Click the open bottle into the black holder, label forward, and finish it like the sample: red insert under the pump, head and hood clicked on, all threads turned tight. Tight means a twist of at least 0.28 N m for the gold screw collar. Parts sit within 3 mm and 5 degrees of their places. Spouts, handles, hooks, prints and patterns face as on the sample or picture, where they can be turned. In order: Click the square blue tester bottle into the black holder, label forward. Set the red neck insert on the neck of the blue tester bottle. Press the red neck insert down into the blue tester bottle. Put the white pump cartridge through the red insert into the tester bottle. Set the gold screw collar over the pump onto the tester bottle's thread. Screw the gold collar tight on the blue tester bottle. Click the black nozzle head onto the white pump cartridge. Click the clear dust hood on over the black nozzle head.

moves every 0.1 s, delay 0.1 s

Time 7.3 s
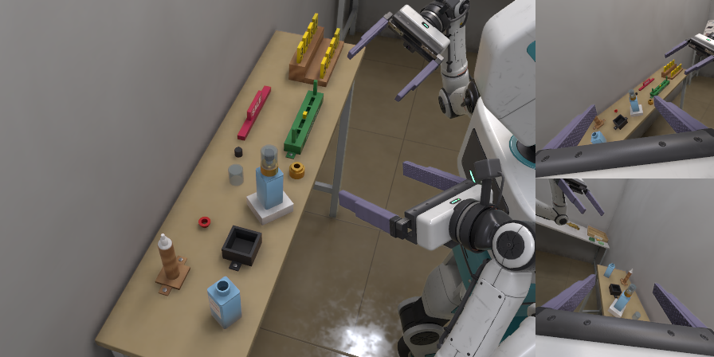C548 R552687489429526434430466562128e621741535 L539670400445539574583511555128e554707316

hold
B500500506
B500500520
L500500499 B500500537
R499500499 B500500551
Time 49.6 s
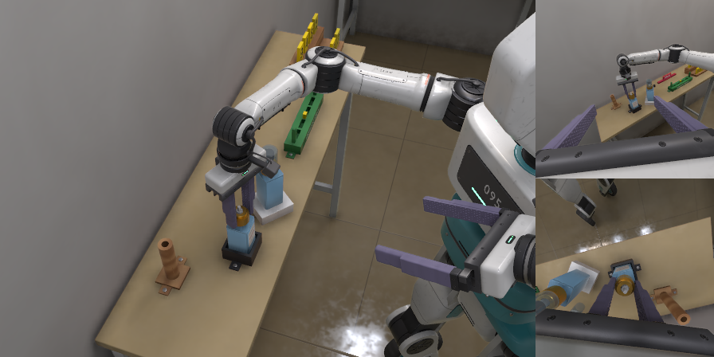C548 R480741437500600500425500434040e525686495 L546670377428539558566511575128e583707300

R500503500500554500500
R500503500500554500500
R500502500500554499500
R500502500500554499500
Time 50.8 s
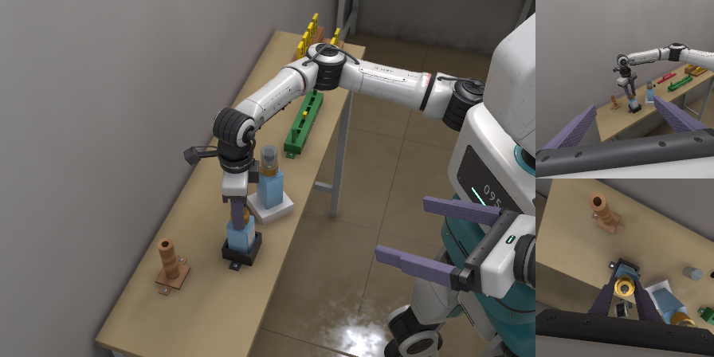C548 R479741437499600500514500599040e525684495 L546670377428539557566511575128e583707300

R500501500499554500500
R500501500500554500500
R500501500500554500500
R500501500499554500500
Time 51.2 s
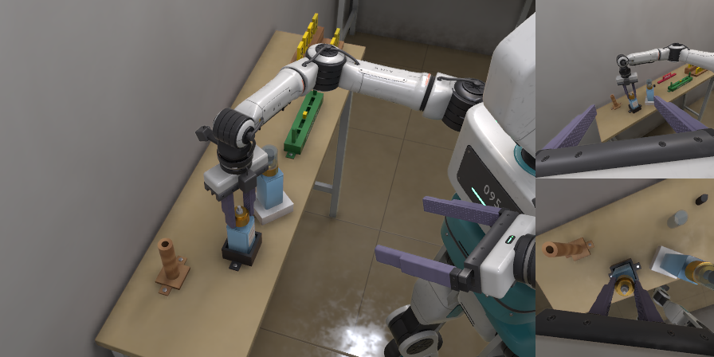C548 R479741437500600501582500558040e525684495 L546670377428539558566511575128e583707300

R500501500499553500500
R500501500500551500500
R500501500500542500500
R500501500500531500500
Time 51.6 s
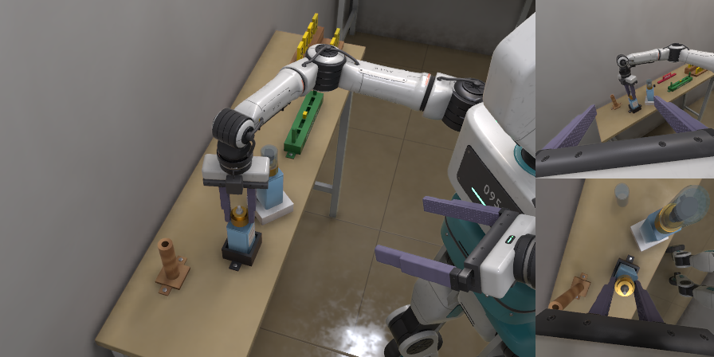C548 R480741437500600501599500484040e525684495 L546670377428539558566511575128e583707300

R500501500500517500500
hold
hold
R500501500500500500513
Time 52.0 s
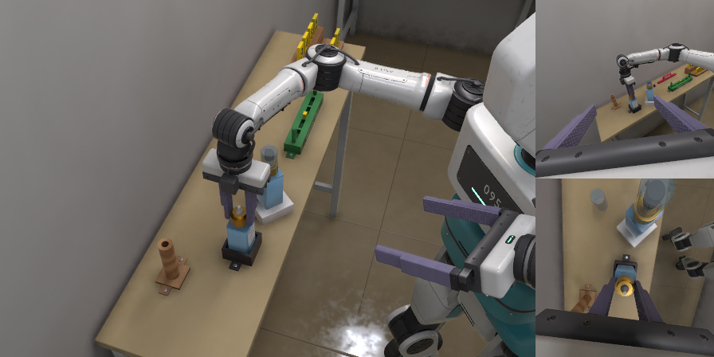C548 R480741437500600501593500464040e525684495 L546670377428539558566511575128e583707300

hold
hold
hold
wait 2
R500499500500498500500
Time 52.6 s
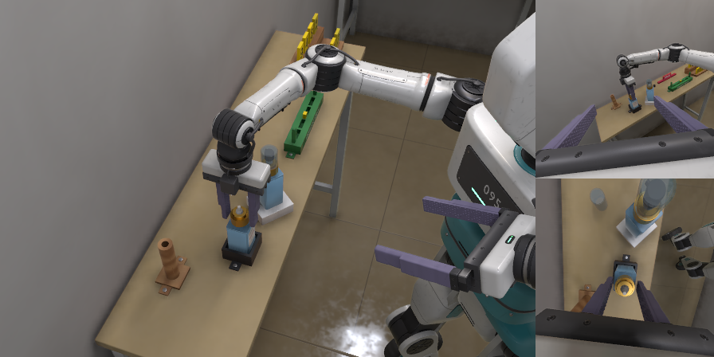C548 R480741437500600501593500463053e525684495 L546670377428539558566511575128e583707300

R500499500500488500500
R500500500500476500500
R500500500500462500500
R500500500500451500500e500497500
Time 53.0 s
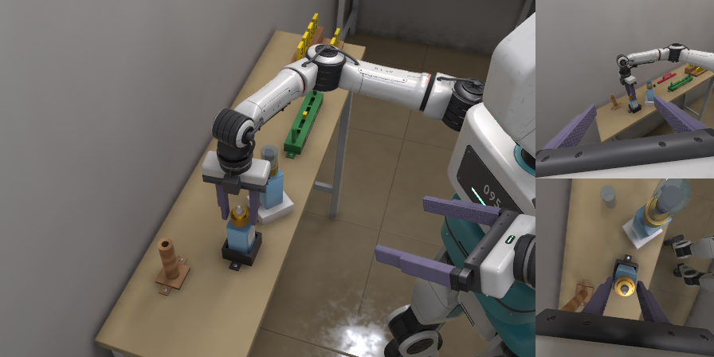C548 R480741437500600501598500481053e525684495 L546670377428539557566511575128e583707300

R500500500500447500500
R500500500500446500500
R500500500500445500500
R499500500500445500500
